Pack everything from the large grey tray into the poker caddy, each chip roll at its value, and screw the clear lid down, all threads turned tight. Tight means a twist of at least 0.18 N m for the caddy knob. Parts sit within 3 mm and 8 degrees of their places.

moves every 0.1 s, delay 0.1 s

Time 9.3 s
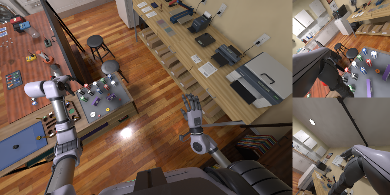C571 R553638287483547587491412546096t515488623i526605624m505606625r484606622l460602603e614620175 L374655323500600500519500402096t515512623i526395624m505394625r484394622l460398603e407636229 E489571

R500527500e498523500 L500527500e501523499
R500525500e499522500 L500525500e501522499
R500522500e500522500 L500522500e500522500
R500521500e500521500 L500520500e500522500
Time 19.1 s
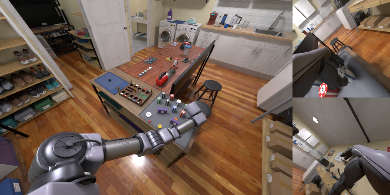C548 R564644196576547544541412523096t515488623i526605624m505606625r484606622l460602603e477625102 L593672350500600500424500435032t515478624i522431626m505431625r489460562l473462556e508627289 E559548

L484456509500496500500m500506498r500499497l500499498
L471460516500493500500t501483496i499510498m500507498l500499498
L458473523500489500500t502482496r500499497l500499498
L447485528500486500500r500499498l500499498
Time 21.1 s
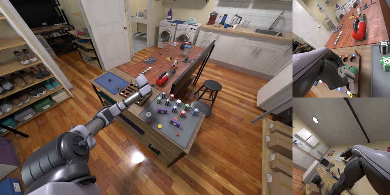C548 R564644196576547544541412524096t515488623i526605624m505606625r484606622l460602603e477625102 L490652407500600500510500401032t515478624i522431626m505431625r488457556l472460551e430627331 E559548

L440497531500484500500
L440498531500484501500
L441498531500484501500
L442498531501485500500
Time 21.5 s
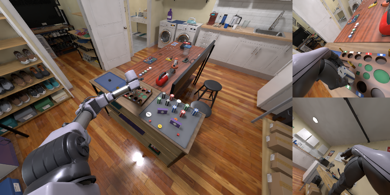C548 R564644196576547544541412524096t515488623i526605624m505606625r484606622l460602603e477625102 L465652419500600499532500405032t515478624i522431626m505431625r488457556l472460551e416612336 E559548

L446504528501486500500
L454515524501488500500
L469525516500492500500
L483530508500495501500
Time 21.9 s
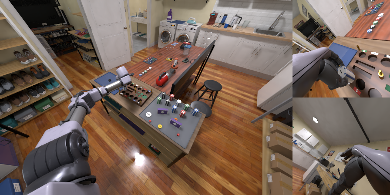C548 R564644196576547544541412523096t515488623i526605624m505606625r484606622l460602603e477625102 L444657431501600500550499413032t515478624i522432626m505431625r488457556l472460551e415609337 E559548

L494527503
L499520501
L501511500
L501504500
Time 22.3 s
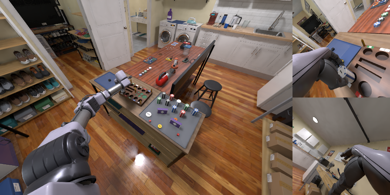C548 R564644196576547544541412523096t515488623i526605624m505606625r484606622l460602603e477625102 L442665432500600500551500414032t515478624i522432626m505431625r488457556l472460551e419615335 E559548

L501501500
hold
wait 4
L500500501
L500501502500500499500
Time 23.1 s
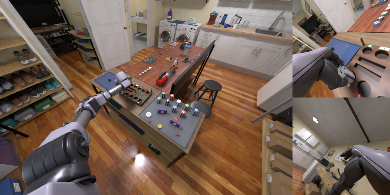C548 R564644196576547544541412523096t515488623i526605624m505606625r484606622l460602603e477625102 L442666432499600500551500414032t515478624i522432626m505431625r488457556l472460551e419616335 E559548

L500502502
L500503502
L500504501
L500504501
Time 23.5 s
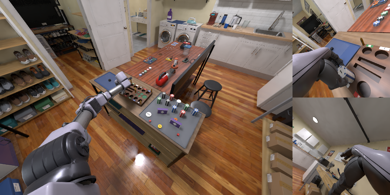C548 R564644196576547544541412523096t515488623i526605624m505606625r484606622l460602603e477625102 L442667433500600500551500414032t515478624i522432626m505431625r488457556l472460551e421617335 E559548

hold
hold
hold
Lm500507498
hold
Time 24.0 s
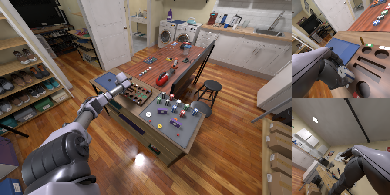C548 R564644196576547544541412523096t515488623i526605624m505606625r484606622l460602603e477625102 L442668433500600500551500414032t515478624i522432626m505431625r488457556l472460551e421617335 E559548

hold
hold
L500506501
L500512501
L501515500
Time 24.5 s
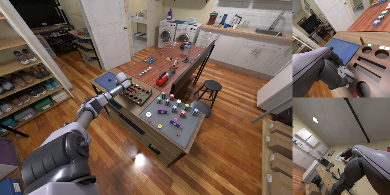C548 R564644196576547544541412523096t515488623i526605624m505606625r484606622l460602603e477625102 L442670433500600500551500414032t515478624i522431626m505431625r488457556l472460551e423619335 E559548

L500512500
L500507500
hold
hold
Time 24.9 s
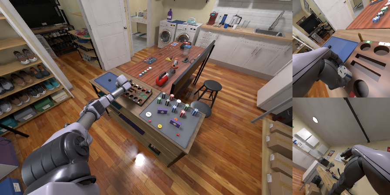C548 R564644196576547544541412523096t515488623i526605624m505606625r484606622l460602603e477625102 L442674433500600500551500414032t515478624i522431626m505431625r488457556l472460551e424620334 E559548

L500501500t502486497i499508498m500505498
Lt501495499i500503499m500502499
Lt500501500i500499500m500499500
hold
L500500500t500501500i500499500m500499500
L500499500i500499500m500499500
L500492500t500503500i500497500m500497500
L501483500t500506500i501492500m500493500r500501503l500501502
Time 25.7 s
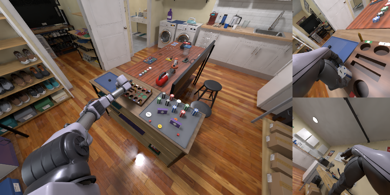C548 R564644196576547544541412523096t515488623i526605624m505606625r484606622l460602603e477625102 L442674433500600500551500414036t515480624i523429626m505429625r488457556l472460551e424620334 E559548

L503470499t500505500r500501505l501502505
L508462497t500502500r500501505l501503506
L521461493500501500500i500499500r500501506l500502505
L534468489499502500500r500501505l500500504
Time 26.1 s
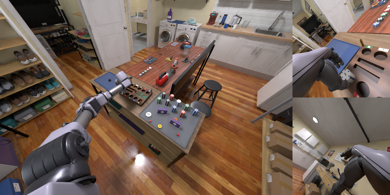C548 R564644196576547544541412523096t515488623i526605624m505606625r484606622l460602603e477625102 L444661432500600501551500414048t515485624i523422626m505423625r488459561l473462556e419614336 E559548

L548480484499503500500r500501504
L555493482499503500500
L559500480500504500500
L560502480500504500500
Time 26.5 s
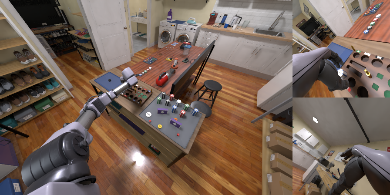C548 R564644196577547544541412523096t515488623i526605624m505606625r484606622l460602603e477625102 L464654425500600500548500412048t515485624i523422626m505422625r489460565l473462559e432622335 E559548

L561503480500504500500
L561504480500503500500
L560504480500503500500
L560503480500503500500
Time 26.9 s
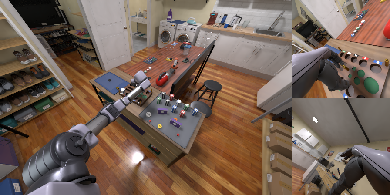C548 R564644196577547544541412523096t515488623i526605624m505606625r484606622l460602603e477625102 L488655417500600500543500410048t515485624i523422626m505422625r489460566l473462559e454630329 E559548

L559503481500504500500
L560503480500504500500
L559504480500503500500
L559506480500503500500
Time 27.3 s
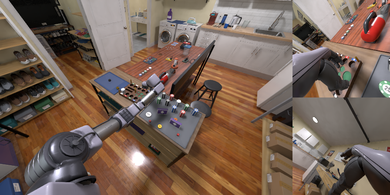C548 R564644196577547544541412523096t515488623i526605624m505606625r484606622l460602603e477625102 L512656408500600500539500408048t515485624i523422626m505422625r489460566l473462559e476630322 E559548

L548514484500503500500
L535523488
L519526493500501500500
L508522497
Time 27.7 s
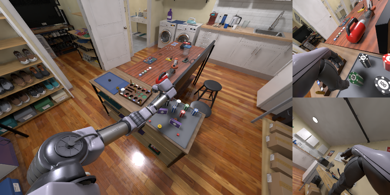C548 R564644196577547544541412523096t515488623i526605624m505606625r484606622l460602603e477625102 L531664402499600500536500407048t515485624i523422626m505422625r489460566l473462559e487628316 E559548

L502512500
hold
hold
hold
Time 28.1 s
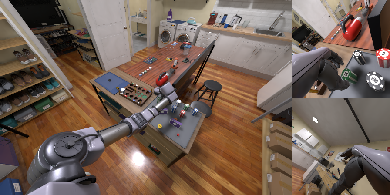C548 R564644196576547544541412523096t515488623i526605624m505606625r484606622l460602603e477625102 L532667402500600500535500406048t515485624i523422626m505422625r489460566l473462559e488628316 E559548

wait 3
L500504500
L500509500
L500513499
L499514499
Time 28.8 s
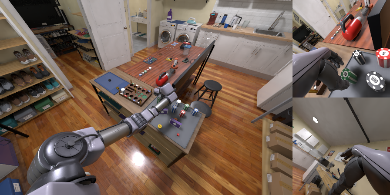C548 R564644196576547544541412523096t515488623i526605624m505606625r484606622l460602603e477625102 L532670402500600500535500406048t515485624i523422626m505422625r489460566l473462559e488628315 E559548

L499513500
L500511500
L500507500
hold
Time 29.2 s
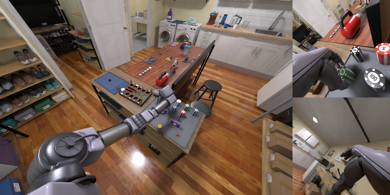C548 R564644196576547544541412523096t515488623i526605624m505606625r484606622l460602603e477625102 L532674402500600500535500406048t515485624i523422626m505422625r489460566l473462559e488629315 E559548

hold
hold
Lt500498500i500503500m500502500
Lt500495500i499506500m500505500
Lt500495500
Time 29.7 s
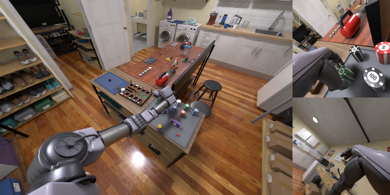C548 R564644196576547544541412523096t515488623i526605624m505606625r484606622l460602603e477625102 L531675402500600500535500406044t515483625i523425626m505424625r489460566l473462559e488629315 E559548

Lt500495500i499506500m500505500
Lt500495500i499507500m500505500
Lt500495500i500504500m500505500
Lt501500500i500501499m500505500
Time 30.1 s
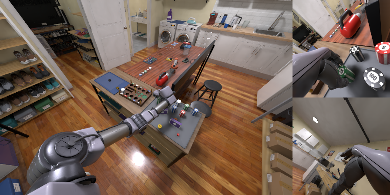C548 R564644196576547544541412523096t515488623i526605624m505606625r484606622l460602603e477625102 L531675402500600500535500406035t514479625i523429626m505430625r489460566l473462559e488629315 E559548

Lt501497500i500505499m500501500
Lt501491498i499508498m500503498r500500499l500500499
Lt501483496i499510498m500505498r500500497l500500497
L500499500t501480495i499511497m500507497
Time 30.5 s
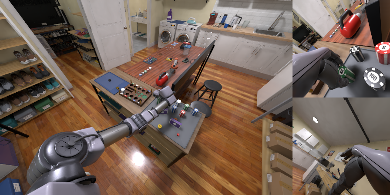C548 R564644196576547544541412523096t515488623i526605624m505606625r484606622l460602603e477625102 L531675402500600500535500406033t515479625i522431626m505432625r489460565l473462559e488629315 E559548

L500492500r500500497
L497484501i499512498r500500497l500500498
L488474504l500500498
L475470507i499512497r500500497l500500498
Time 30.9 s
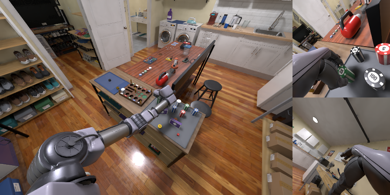C548 R564644196576547544541412523096t515488623i526605624m505606625r484606622l460602603e477625102 L531671402500600500535500406032t514478624i522431626m505432625r489460561l473462556e486630316 E559548

L460475510l500499498
L447484512t503482496r500499497l500499498
L440490513
L438490513r500499498l500499498
